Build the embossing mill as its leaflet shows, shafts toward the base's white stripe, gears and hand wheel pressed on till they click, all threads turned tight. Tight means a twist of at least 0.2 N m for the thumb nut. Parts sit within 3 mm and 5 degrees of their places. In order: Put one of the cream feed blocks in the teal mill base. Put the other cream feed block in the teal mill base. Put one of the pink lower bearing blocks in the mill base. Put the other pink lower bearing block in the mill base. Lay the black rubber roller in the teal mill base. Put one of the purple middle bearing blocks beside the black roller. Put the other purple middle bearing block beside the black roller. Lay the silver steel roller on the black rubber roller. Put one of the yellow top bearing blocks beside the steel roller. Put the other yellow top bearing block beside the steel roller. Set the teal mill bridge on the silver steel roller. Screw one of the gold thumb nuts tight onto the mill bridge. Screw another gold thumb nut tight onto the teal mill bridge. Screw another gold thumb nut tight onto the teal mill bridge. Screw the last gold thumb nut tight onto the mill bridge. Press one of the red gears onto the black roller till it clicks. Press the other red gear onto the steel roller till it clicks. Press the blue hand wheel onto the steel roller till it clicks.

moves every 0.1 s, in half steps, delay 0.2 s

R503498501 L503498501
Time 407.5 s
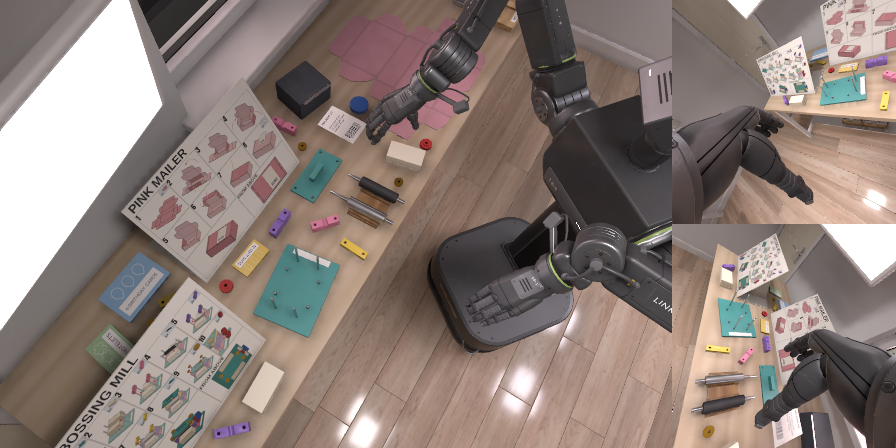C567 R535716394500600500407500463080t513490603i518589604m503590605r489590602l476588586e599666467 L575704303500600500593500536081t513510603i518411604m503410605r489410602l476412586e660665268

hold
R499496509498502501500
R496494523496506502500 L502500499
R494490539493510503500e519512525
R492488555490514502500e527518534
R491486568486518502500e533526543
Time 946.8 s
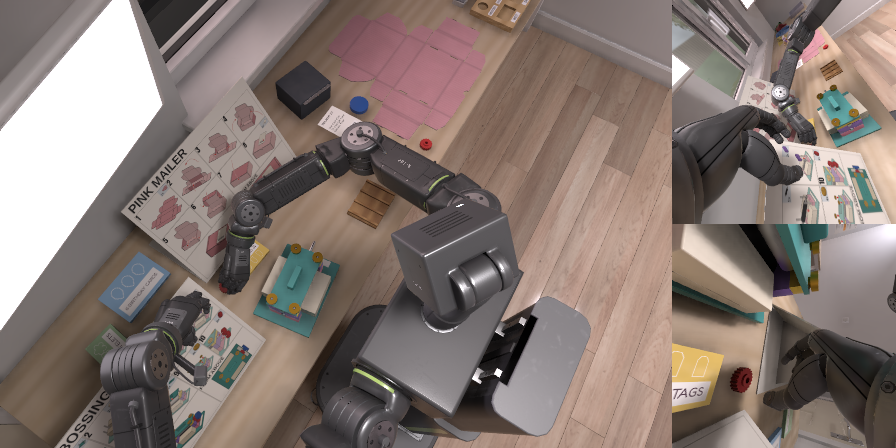C567 R440779329441577477534498406029t513510605i513567605m505537562r492534556l482532550e521730393 L444714291500600500484500401040t512487604i520434605m506434605r492466555l482467550e460688200

R500506500
hold
R503500501
hold
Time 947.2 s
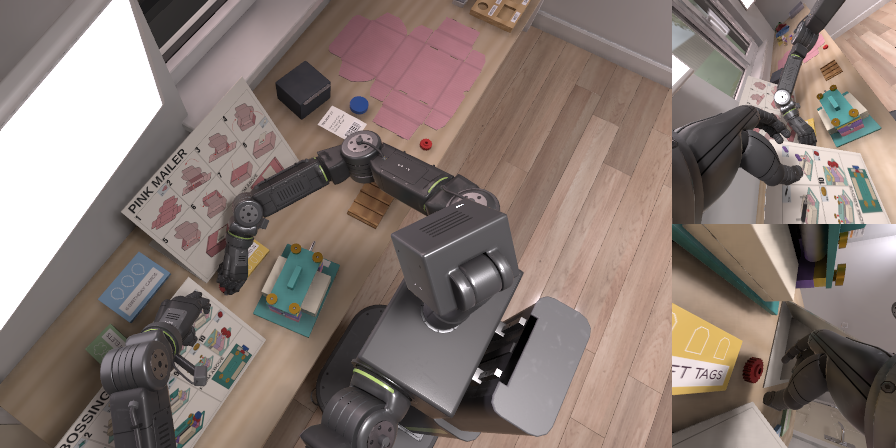C567 R438783330437573475537500407030t513510605i513569605m505537563r492534556l482533551e522736391 L444714291500600500484500401040t512487604i520434605m506434605r492466555l482467550e460688200

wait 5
R500498500
hold
hold
hold
R500512500
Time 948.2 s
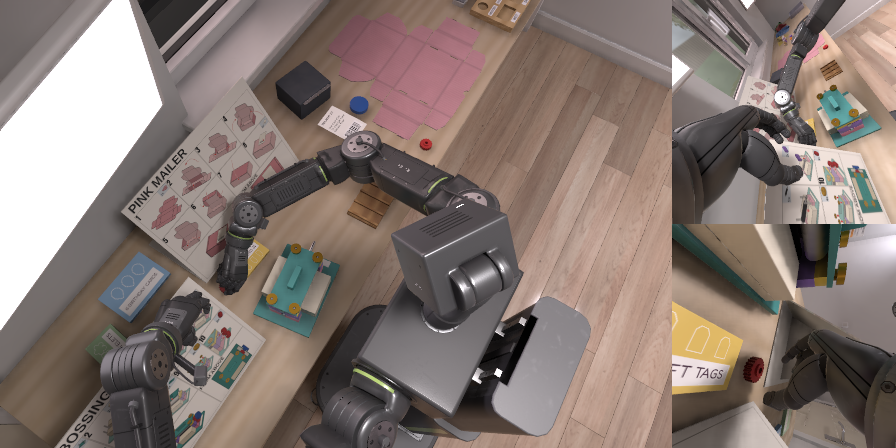C567 R438783330437573475537501407030t513510605i513569605m505537563r492534556l482533551e521736391 L444714291500600500484500401040t512487604i520434605m506434605r492466555l482467550e460688200

R499526498498502501500e495512489
R499534498
R501534497
R502530499
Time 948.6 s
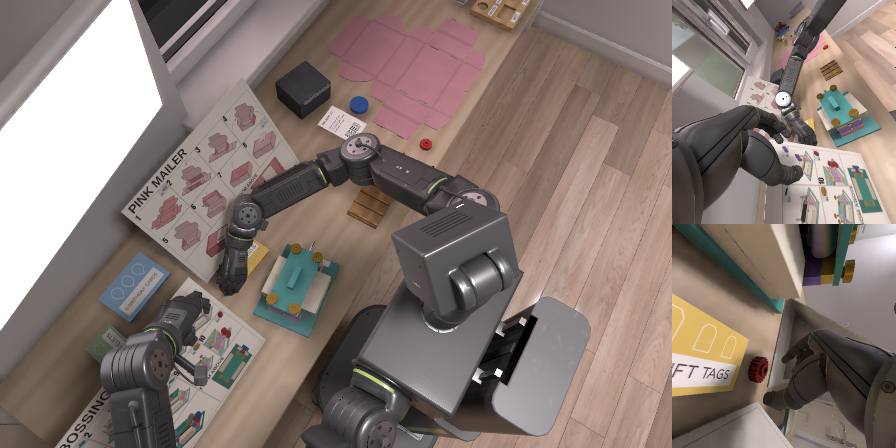C567 R437786330436573475536500407030t513510605i513569605m505537563r492534556l482533551e521737390 L444714291500600500484500401040t512487604i520434605m506434605r492466555l482467550e460688200

R502526499
R503516501
hold
hold
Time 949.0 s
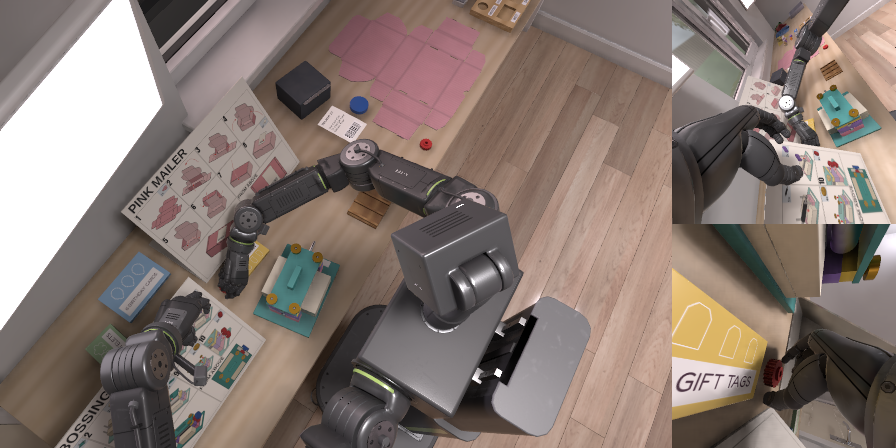C567 R437791330436573475536500407030t513510605i513569605m505537563r492534556l482533551e521740388 L444714291500600500484500401040t512487604i520434605m506434605r492466555l482467550e460688200

hold
Rt500505500i500495500
hold
Ri500495500
Rt500504500i500495500
Rt500505500i500495500
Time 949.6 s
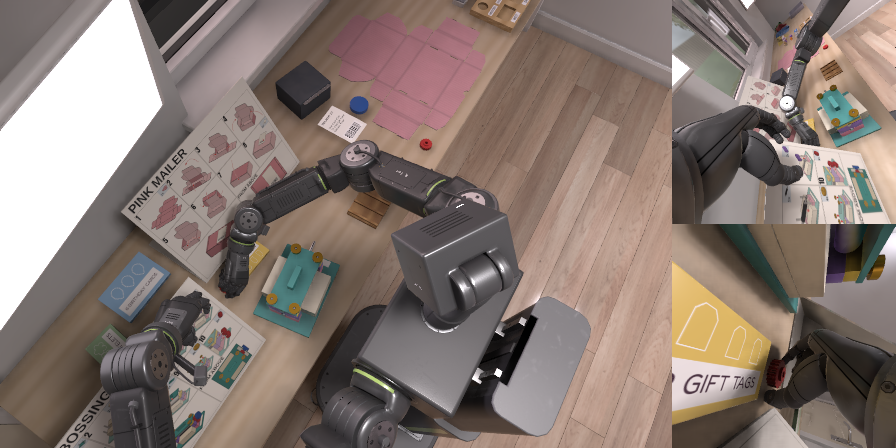C567 R437792330436573475536500407025t513513605i513565605m505537563r492534556l482533551e521740387 L444714291500600500484500401040t512487604i520434605m506434605r492466555l482467550e460688200

Ri500495500
Rt500505500i500495500
Rt500508498i500492498m500500499r500500499l500500499
Rt502522493i503479493m500500497r500500498l500500498
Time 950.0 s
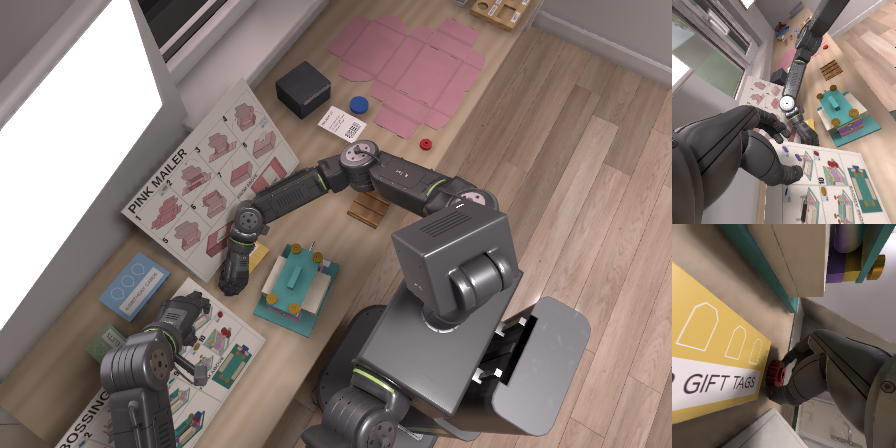C567 R437792330436573475536500407018t513518605i513560606m505537563r492534556l482533551e521740387 L444714291500600500484500401040t512487604i520434605m506434605r492466555l482467550e460688200

Rt503533486i505468485r500500497l501500498
Rt504536484i506466483m500500497l501500498
Rt504536483i506464481m500500497r500500498l501500498
Rt504536483r500500498
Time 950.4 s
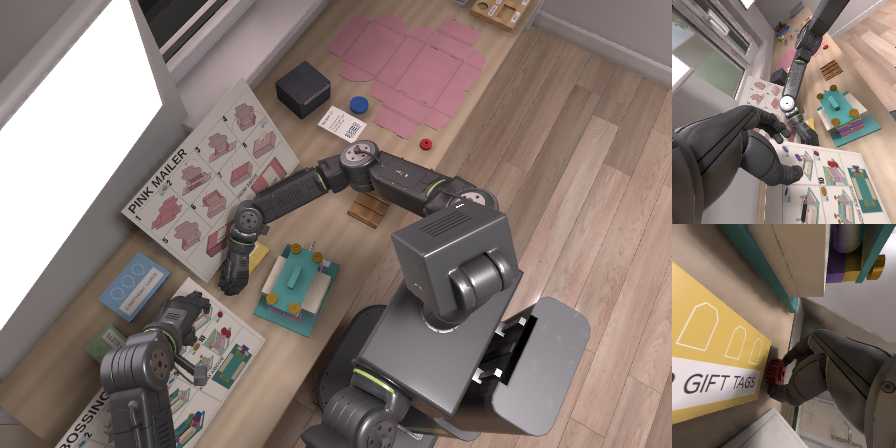C567 R437792330436573475536500407014t513521604i514558605m505537560r492534554l482533549e521740387 L444714291500600500484500401040t512487604i520434605m506434605r492466555l482467550e460688200

Rt504537482i507463480m500500497r500500498l500500498
Rr500500498l500500498
Rt505538481i508462479m500500498r500500498
R503486501m500500498r500500498l500501498
R503460501m500500498r500500498
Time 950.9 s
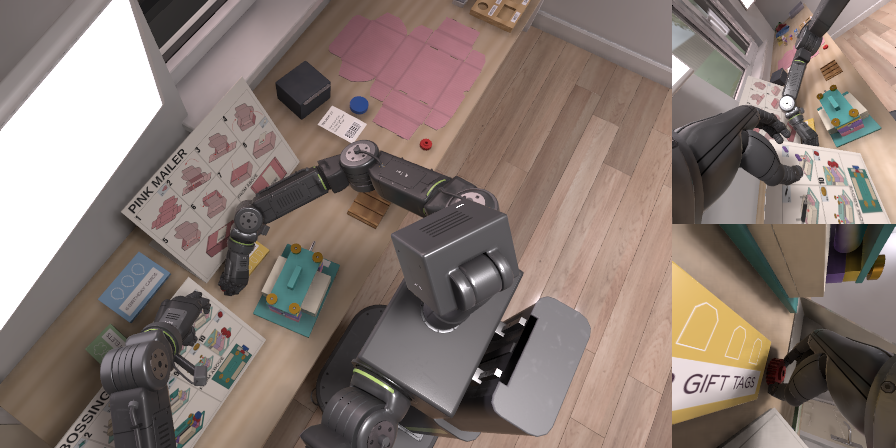C567 R437792330436573475536500407013t513522604i513558605m505537556r492533551l482533546e521740387 L444714291500600500484500401040t512487604i520434605m506434605r492466555l482467550e460688200

R509444507498508496500
R521446515497522486500e513460538
R531460524493534477500t504538481m500501499r500501499l500501499e523456545
R538472530491544471500
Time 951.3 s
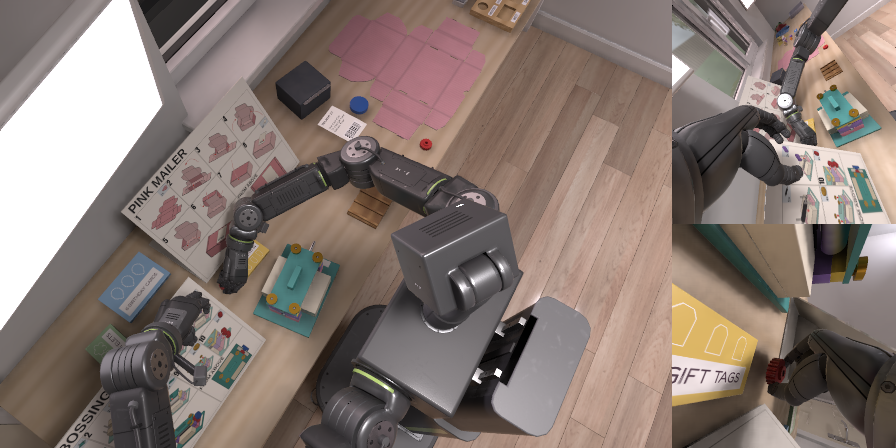C567 R437787330436573476535500406013t513522604i512558605m505537554r492533549l482534544e522738390 L444714291500600500484500401040t512487604i520434605m506434605r492466555l482467550e460688200

R540480534490548470500
R540482534492548469500
R540484534492548469500r499501499
R540484534491550467500
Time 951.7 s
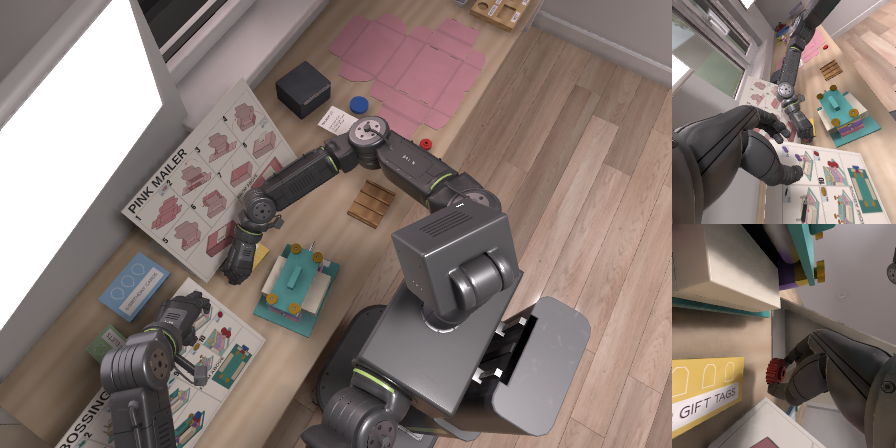C567 R443781335444582488510492401013t513522604i512558605m505538553r492534548l482535543e526729398 L444714291500600500484500401040t512487604i520434605m506434605r492466555l482467550e460688200

R540484535491550467500e520438528
R540484535491550467500e519436525
R540484535491550467500e522440523
R540484535489550468500e520446518
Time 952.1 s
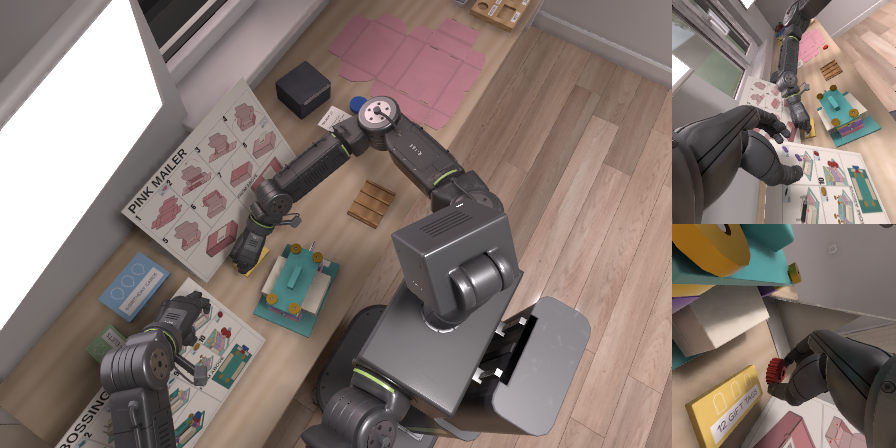C567 R450779342459591498478488403013t513522604i512558605m505538553r491535547l482535543e531719404 L444714291500600500484500401040t512487604i520434605m506434605r492466555l482467550e460688200

R540484535490550470500e524458516
R539486536492550469500e526466515
R540486535489550468500e528474515
R539486538487550469500
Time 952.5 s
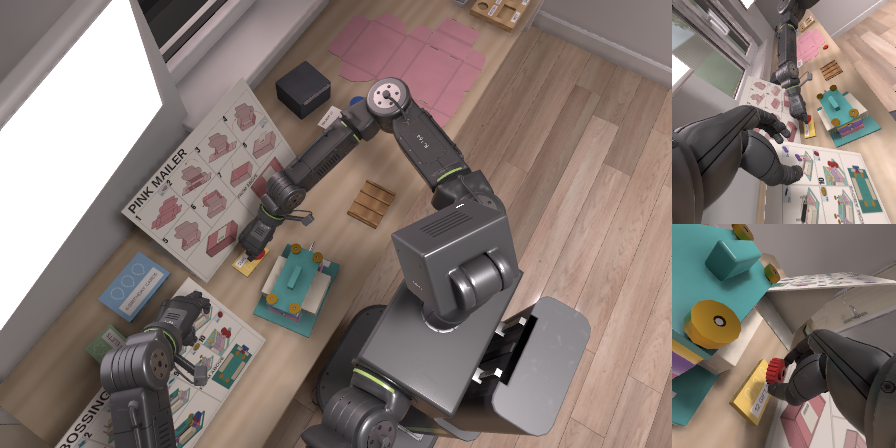C567 R458776348477597502447489416013t513522604i512558605m505538553r491535547l482535543e535709408 L444714291500600500484500401040t512487604i520434605m506434605r492466555l482467550e460688200

R540486540483550470500
R542486539478548472500
R543486541473546476500t503537481i508461478r500501500
R543486541470546480500
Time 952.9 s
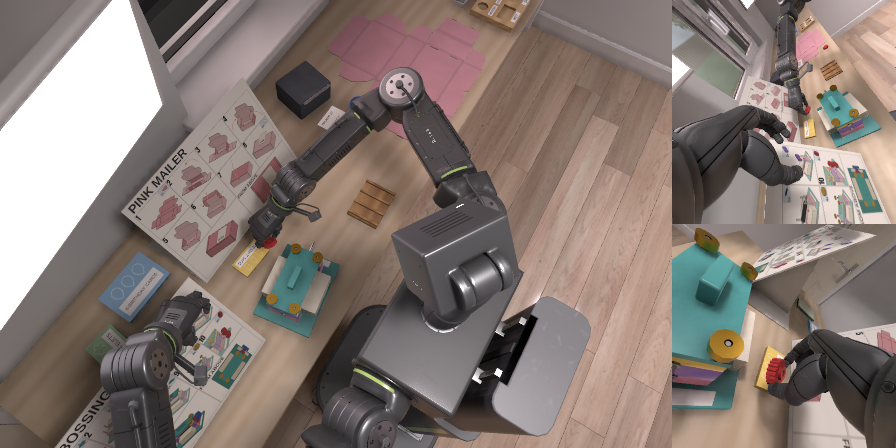C567 R465774355496600498423496437013t513522604i512558605m505538553r491535547l482535543e541705411 L444714291500600500484500401040t512487604i520434605m506434605r492466555l482467550e460688200

R542488539468546481500
R542488539466546481500
R542492535466546481500
R544500528465544482500
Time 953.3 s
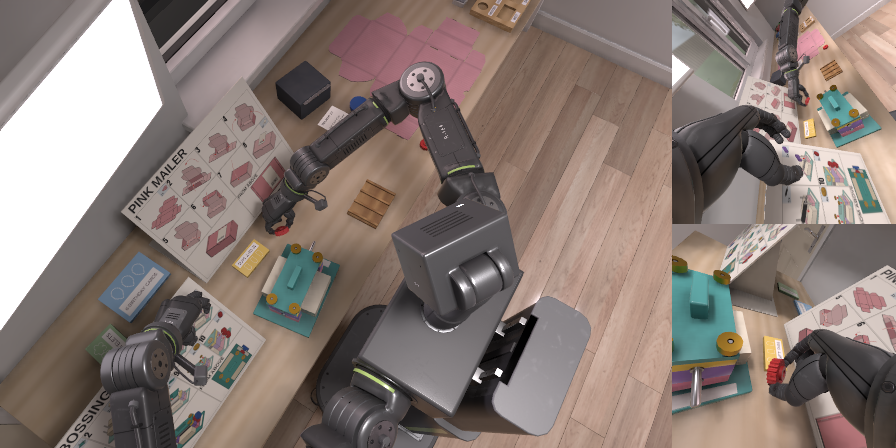C567 R473772362506598480408498462013t511522604i513558605m505538553r491536547l482535543e553706415 L444714291500600500484500401040t512487604i520434605m506434605r492466555l482467550e460688200

R544508517465544484500
R546516507467546483500e551508503
R548524500467546483500
R547528494466546481500
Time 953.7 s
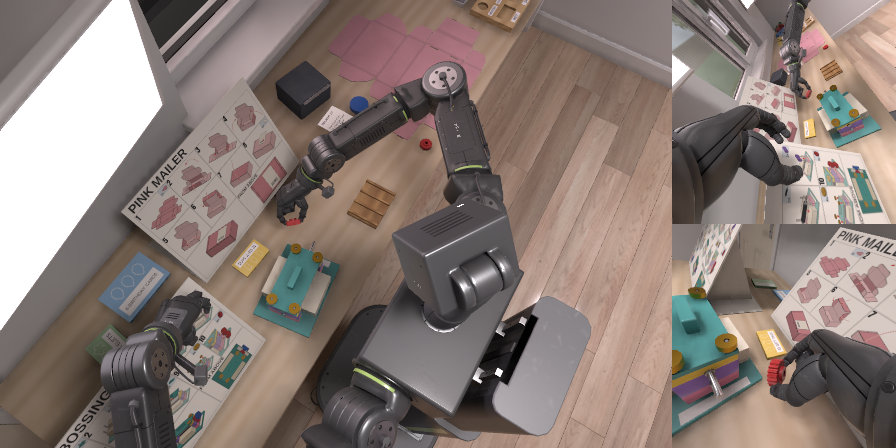C567 R480771366508590458401503489013t510522604i513558605m505538553r491536547l482535543e565708416 L444714291500600500484500401040t512487604i520434605m506434605r492466555l482467550e460688200

R548532491465544482500
R549534488465544482500
R544534482467542483500t508537481
R536536472472538485500
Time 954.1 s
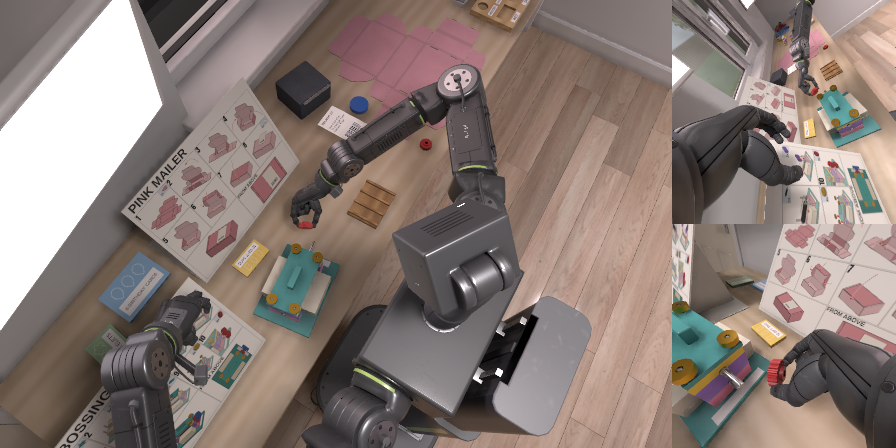C567 R488776365502579438402515516013t510522604i513558605m505538553r491536547l482535543e574710417 L444714291500600500484500401040t512487604i520434605m506434605r492466555l482467550e460688200

R519534462478528489500
R501530454489518494500
R492520458495508498500
hold
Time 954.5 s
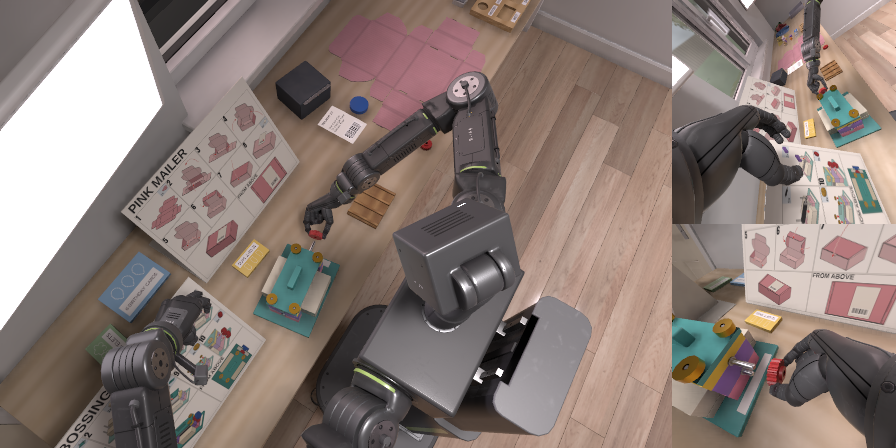C567 R494782361493567426410528534013t511522604i513558605m505538553r491536547l482535543e579715416 L444714291500600500484500401040t512487604i520434605m506434605r492466555l482467550e460688200

R498502490
hold
hold
hold
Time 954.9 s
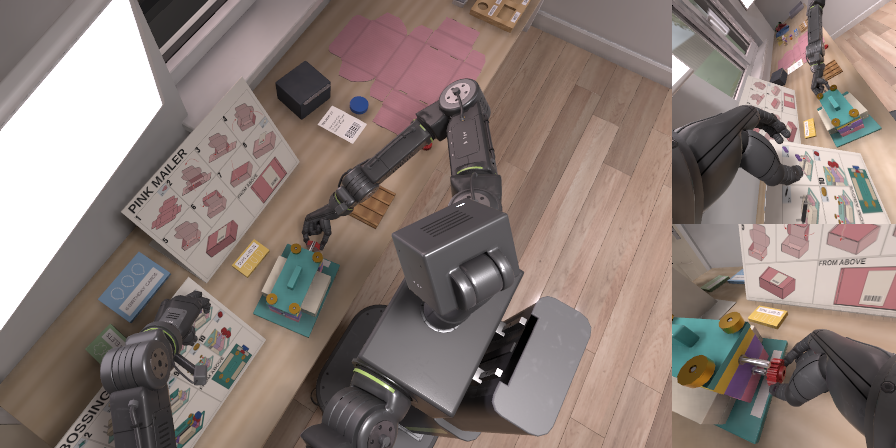C567 R493784355491565425412530536013t511522604i513558605m505538553r491536547l482535543e577719415 L444714291500600500484500401040t512487604i520434605m506434605r492466555l482467550e460688200

hold
hold
R502502499
hold
Rt507537481
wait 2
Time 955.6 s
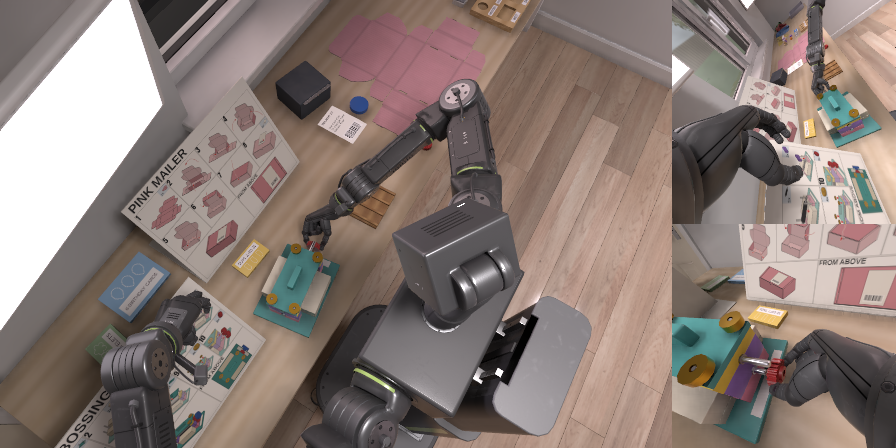C567 R493785355491565425412529536013t511522604i513558605m505538553r491536547l482535543e577720415 L444714291500600500484500401040t512487604i520434605m506434605r492466555l482467550e460688200

hold
hold
hold
hold
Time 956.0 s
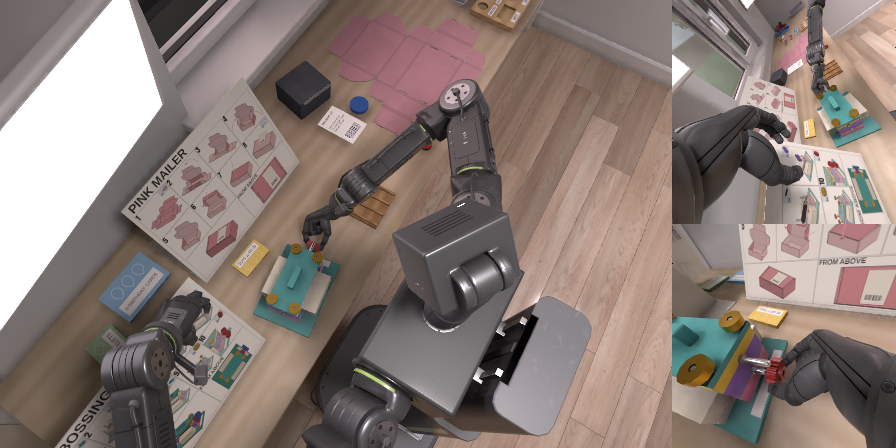C567 R493785355491565425412529536013t514522604i513558605m505538553r491536547l482535543e577720415 L444714291500600500484500401040t512487604i520434605m506434605r492466555l482467550e460688200

hold
R501500497
R501502493500498500500
R502502488
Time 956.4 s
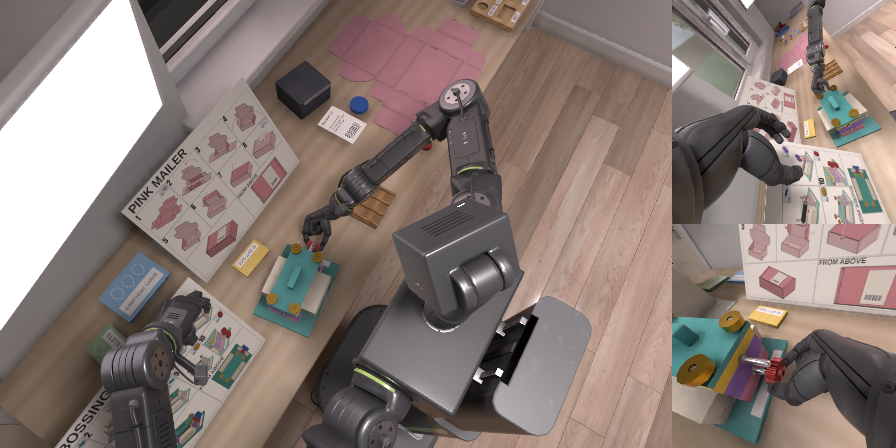C567 R493785355491565425412529536013t514522604i513558605m505538553r491536547l482535543e577720415 L444714291500600500484500401040t512487604i520434605m506434605r492466555l482467550e460688200

R501502487
R502502488
R501500491
R500500494
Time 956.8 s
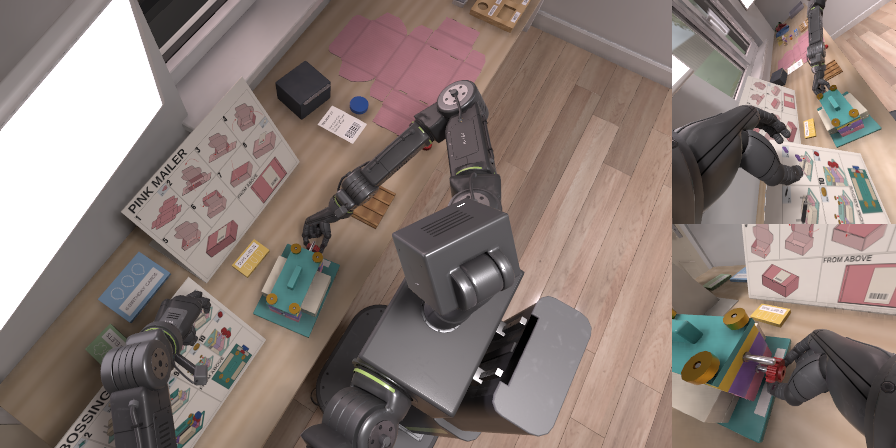C567 R493785353492565424411530535013t514522604i513558605m505538553r491536547l482535543e576721415 L444714291500600500484500401040t512487604i520434605m506434605r492466555l482467550e460688200

R499500492
R498500490
R497498486
R497498486
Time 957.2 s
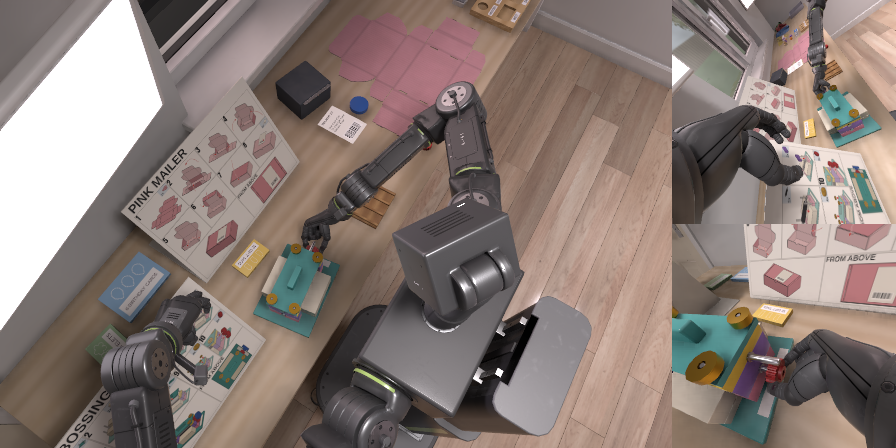C567 R492785352492565425411530535013t514522604i513558605m505538553r491536547l482535543e575722415 L444714291500600500484500401040t512487604i520434605m506434605r492466555l482467550e460688200

R497498486
R497500486
R497500486
Rt503537481
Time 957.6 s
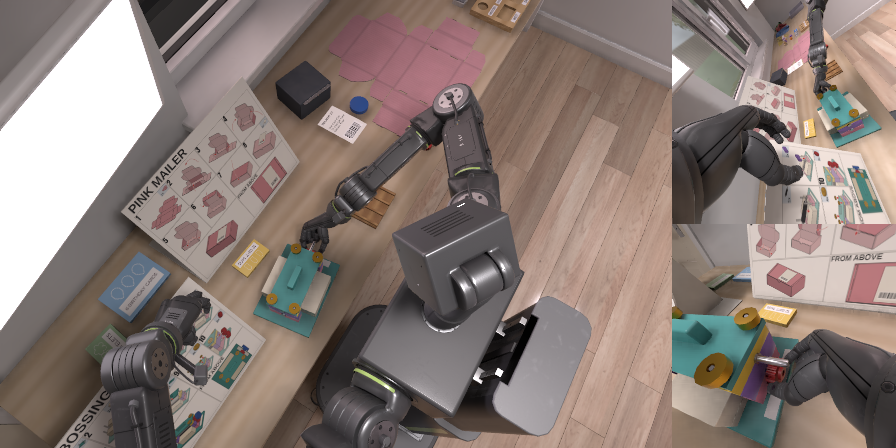C567 R491785350491565424411530535013t514522604i513558605m505538553r491536547l482535543e574723415 L444714291500600500484500401040t512487604i520434605m506434605r492466555l482467550e460688200

hold
hold
hold
R500498494
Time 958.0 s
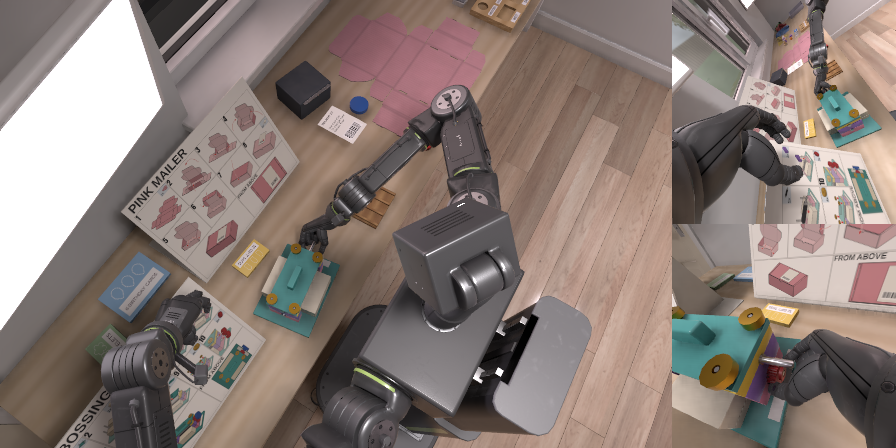C567 R491785349491565424411530536013t513522604i513558605m505538553r491536547l482535543e573724414 L444714291500600500484500401040t512487604i520434605m506434605r492466555l482467550e460688200

R498500490
R497500486
R495500483
R494500479
R493500477
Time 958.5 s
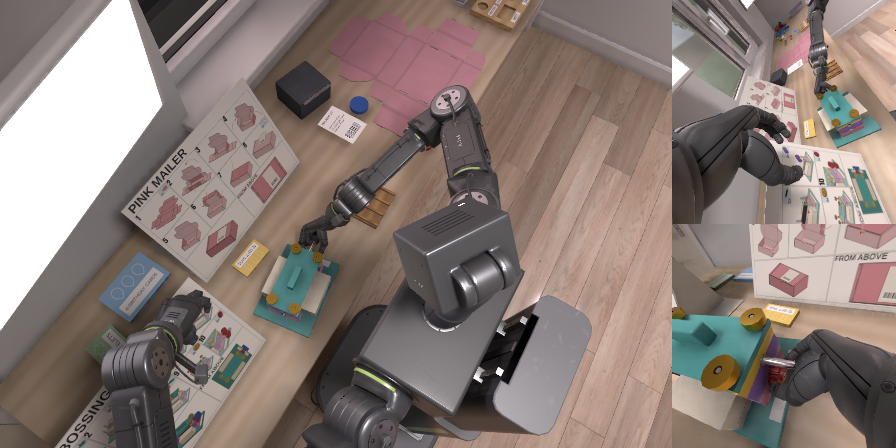C567 R491785349491565425411530536013t511522604i512558605m505538553r491536547l482535543e572724414 L444714291500600500484500401040t512487604i520434605m506434605r492466555l482467550e460688200

R493498477
R495498478t508538481i507463480
R500498494500500500500
R500498494500498500500
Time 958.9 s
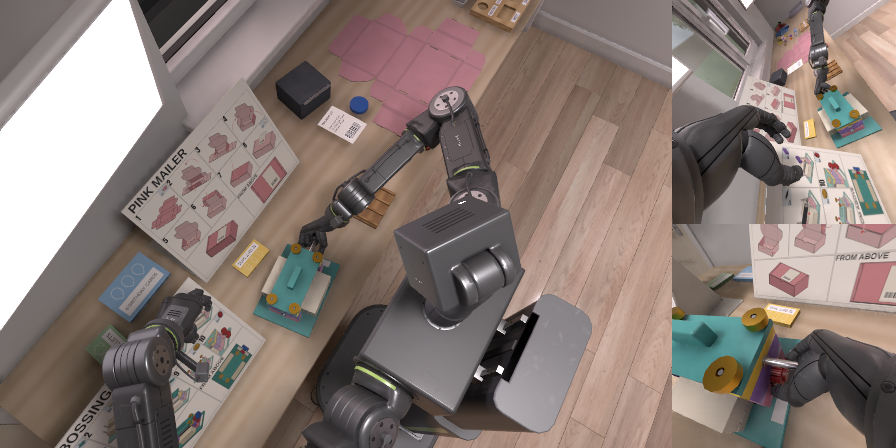C567 R490786348491565425412530537012t509522604i512557604m505538553r491536547l482535543e571726414 L444714292500600500484500401040t512487604i520434605m506434605r492466555l482467550e460688200

hold
hold
hold
hold
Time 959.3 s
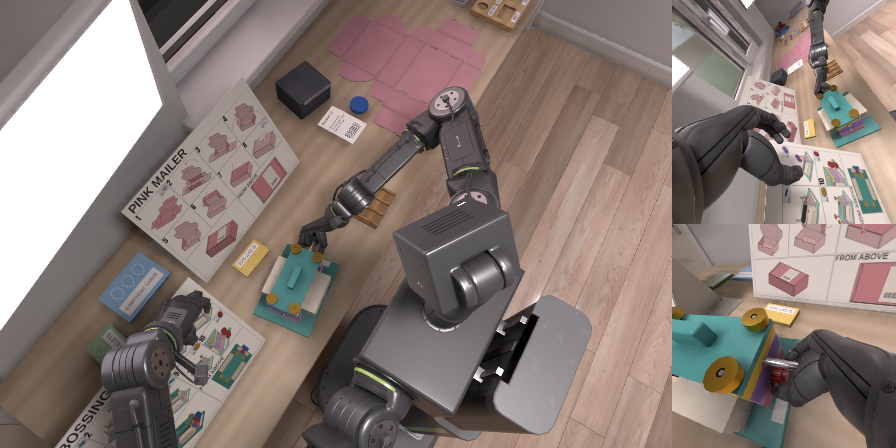C567 R490785348491566425412530537012t508522604i512557604m505538553r491536547l482535543e572725414 L444714291500600500484500401040t512487604i520434605m506434605r492466555l482467550e460688200

R499498492499498503500
R498498490499496503500
R498498484
R496498480
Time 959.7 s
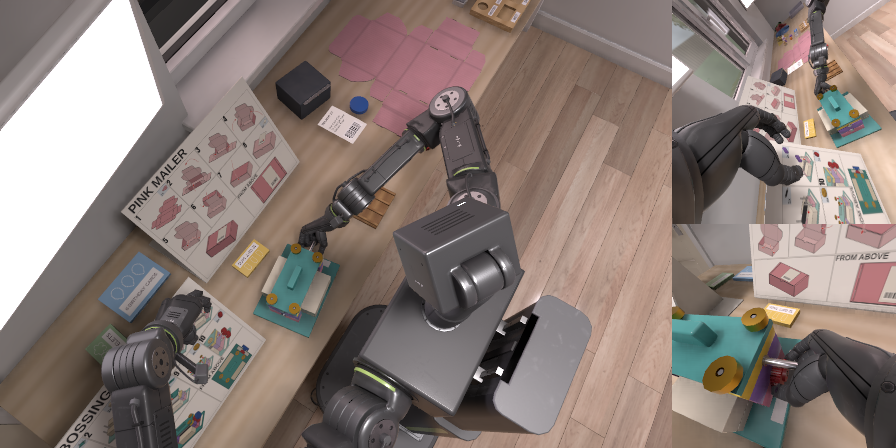C567 R490786348491566425412530536012t508522604i513557604m505538553r491536547l482535543e572725414 L444714291500600500484500401040t512487604i520434605m506434605r492466555l482467550e460688200

R495498476498498501500
R494498474
hold
hold
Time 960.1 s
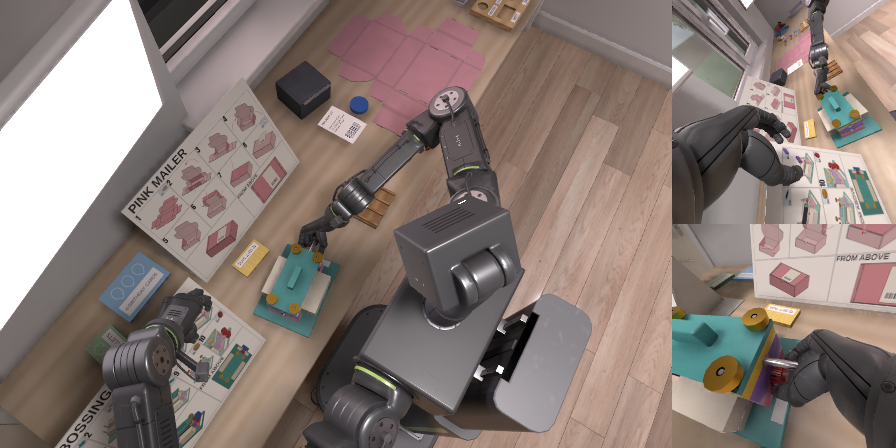C567 R490785348491566425412529536012t508522604i512557604m505538553r491536547l482535543e572725414 L444714292500600500484500401040t512487604i520434605m506434605r492466555l482467550e460688200

R500498494500500500500
R500498494498498501500
hold
hold
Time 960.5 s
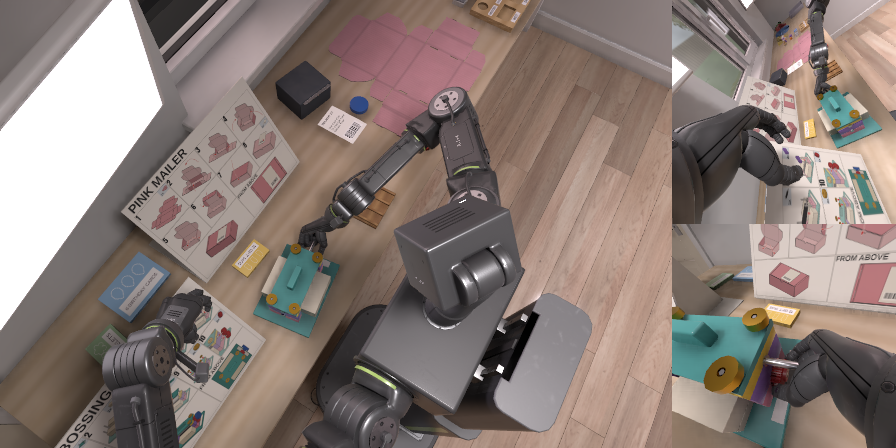C567 R490785348491566425412530537012t508522603i513557604m505538553r491536547l482535543e571726414 L444714291500600500484500401040t512487604i520434605m506434605r492466555l482467550e460688200

hold
hold
R500498489
R498498486498498501500
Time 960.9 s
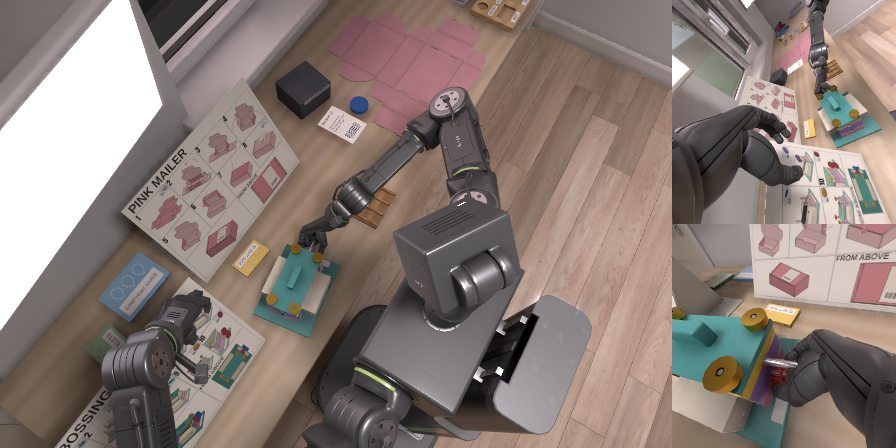C567 R490785348491565425412530536012t508522603i513557604m505538553r491536547l482535543e572725414 L444714291500600500484500401040t512487604i520434605m506434605r492466555l482467550e460688200

R497498482
R495498478
R495498476
hold
hold
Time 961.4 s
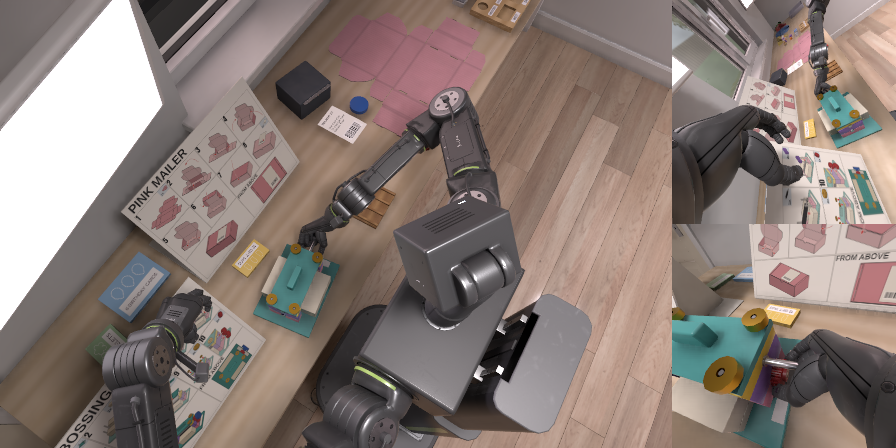C567 R490785348491565425412530537012t508522603i512557604m505538553r491536547l482535543e572726414 L444714292500600500484500401040t512487604i520434605m506434605r492466555l482467550e460688200

R495500478498496501500
R497500482
R500498489
R502498495
R504498498
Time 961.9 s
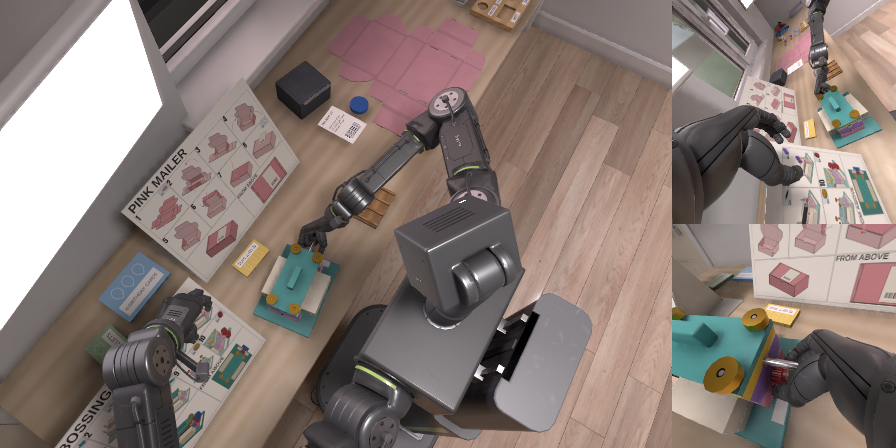C567 R490785348491566425412530537012t508522603i512557604m505538553r491536547l482535543e571726414 L444714292500600500484500401040t512487604i520434605m506434605r492466555l482467550e460688200

R504498498
hold
hold
R502498499
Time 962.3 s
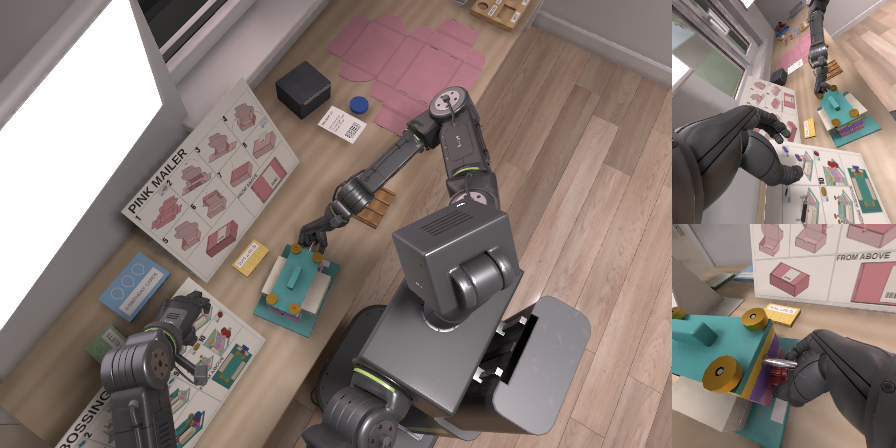C567 R490785348492565425411530536012t508523603i513557605m505538553r491536547l482535543e572725414 L444714291500600500484500401040t512487604i520434605m506434605r492466555l482467550e460688200

hold
R503498501
hold
hold
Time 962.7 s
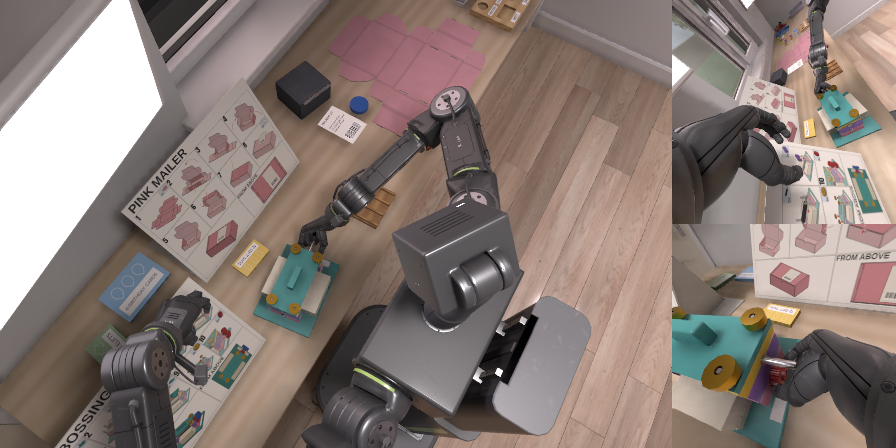C567 R491785348492565424411530535012t509522604i513557605m505538553r491536547l482535543e572725414 L444714291500600500484500401040t512487604i520434605m506434605r492466555l482467550e460688200

hold
Rt503521493i502479493
Rt499500500i500499500
Rt500499500i501501500
R502500499t500499500i501501500
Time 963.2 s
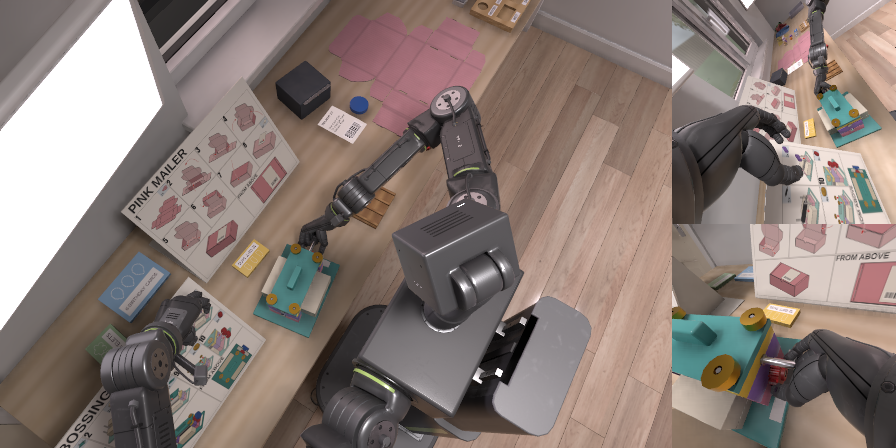C567 R491785348492565424411530535013t509522604i513557605m505538553r491536547l482535543e573725414 L444714291500600500484500401040t512487604i520434605m506434605r492466555l482467550e460688200

Rt501499500i501501500
Rt500498500i500502500
Rt502490500i500509500m500499503r500500501l500500501
Rt502491500m500500505r500498505l500498505
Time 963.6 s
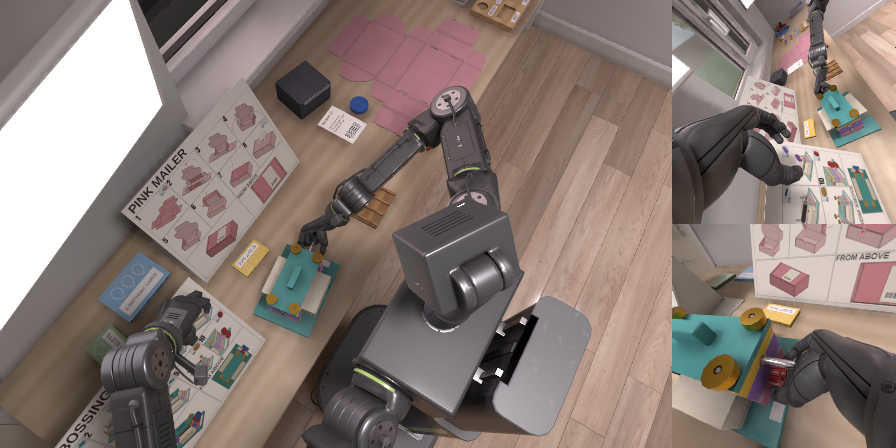C567 R491785348492565424411530535017t509519604i513561605m505538553r491536547l482535543e573725414 L444714291500600500484500401040t512487604i520434605m506434605r492466555l482467550e460688200

Rt502494500i499505500m500500505r500499504l500499503
Rt502499500i499500500m500500505
Rm500499504r500500502l500500501
Rm500499503
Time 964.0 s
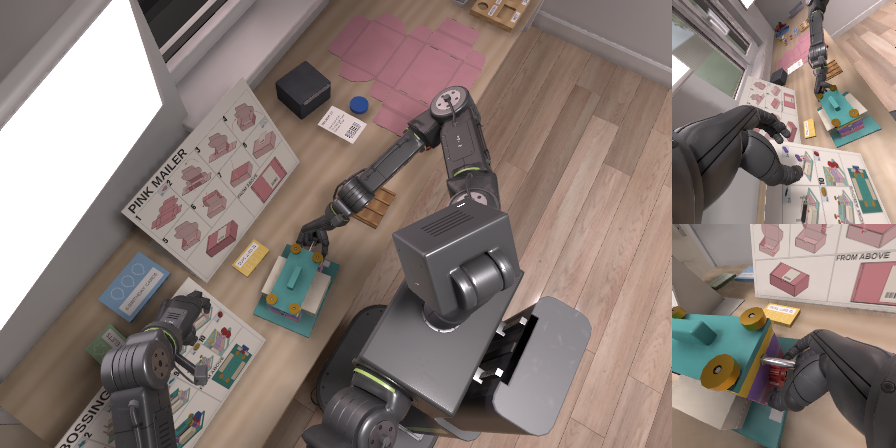C567 R491785348492565424411530535029t511511604i513568605m505538558r491534551l482533547e573725414 L444714291500600500484500401040t512487604i520434605m506434605r492466555l482467550e460688200

hold
Rm500500501r500500502l501500501
Rl501500501
Rr500500502l500500501
Rl500500501
Rl500500501
R503498501
hold
Rl501500501
